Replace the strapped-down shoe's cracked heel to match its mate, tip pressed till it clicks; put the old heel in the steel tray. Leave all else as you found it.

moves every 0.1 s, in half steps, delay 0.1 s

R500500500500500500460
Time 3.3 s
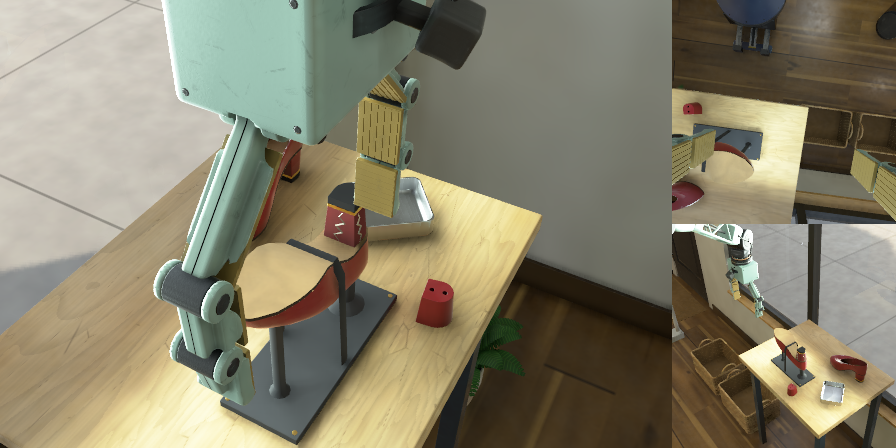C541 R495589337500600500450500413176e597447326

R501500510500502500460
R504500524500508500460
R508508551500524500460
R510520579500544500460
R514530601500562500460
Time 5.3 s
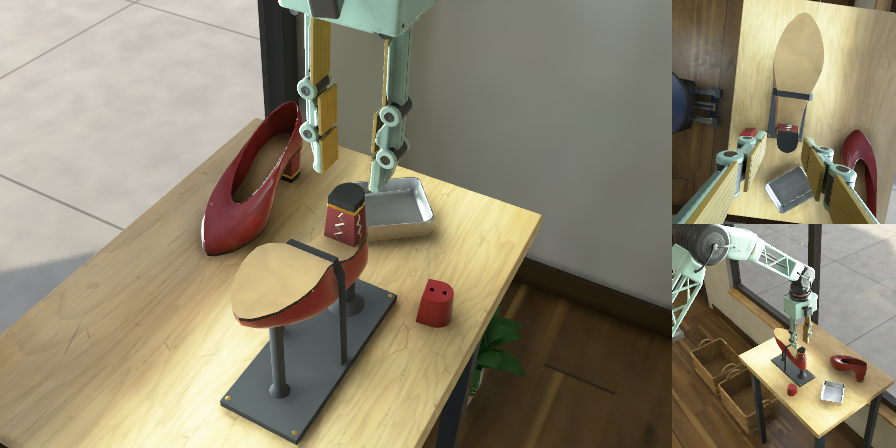C541 R504613406500600500414500550052e592460364

R500500500500500500500
R499504501
R496514507
R496526510
R496534507
R499534504
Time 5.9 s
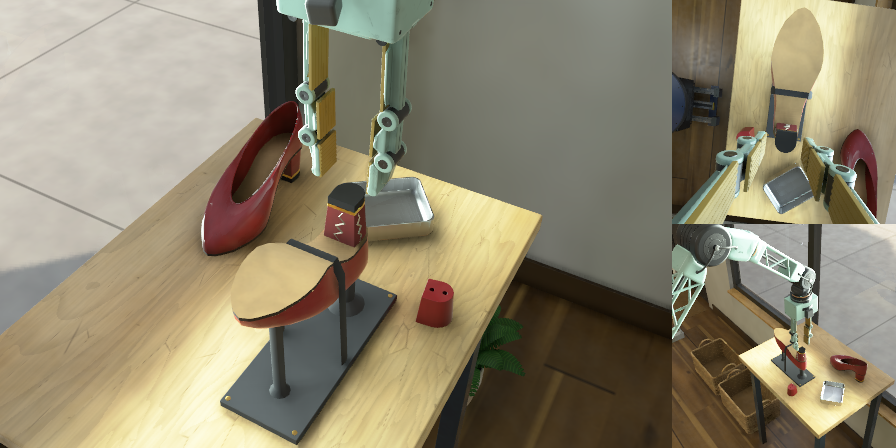C541 R504616407500600500414500550052e590463366

R499530501
R501520501
R500510500
hold
hold
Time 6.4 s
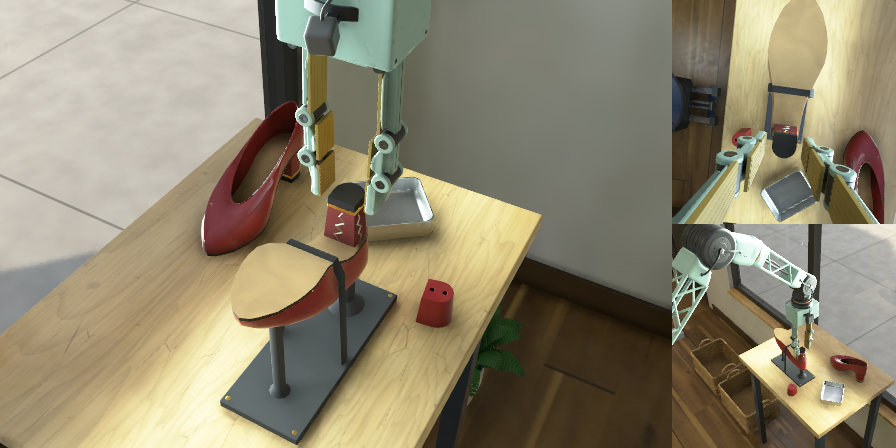C541 R504622407500600500414500550052e588465367

R500500500500498500460
R500500500500498500460
R500500500500500500460
R500500500500500500460
R500500500500500500490
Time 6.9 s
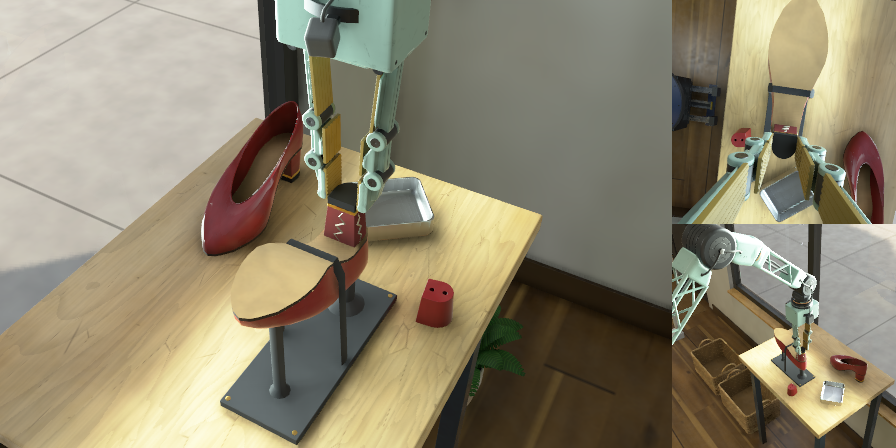C541 R504622407500600500413500550034e588465367

R500500500500500500490
R500498500500500500490
R500490500
R500480500
R500466500
R494460500
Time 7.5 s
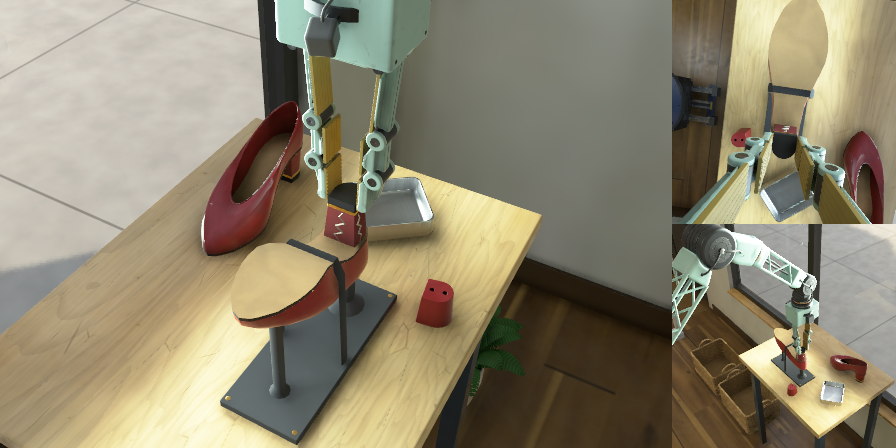C541 R504620407500600500413500550034e589464366

R472474497
R442486492
R414502489
R397518488
R397542488
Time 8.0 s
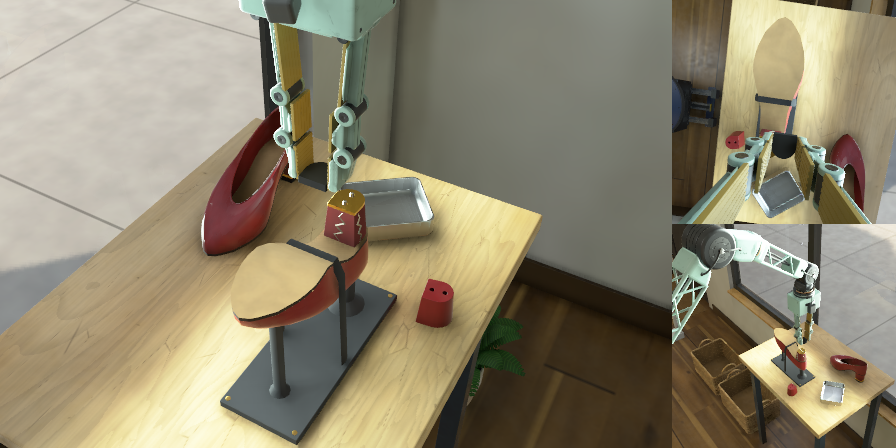C541 R491615406502600500413502550034e581472365

R407564487
R425586489
R441596493
R456608495
R468612495
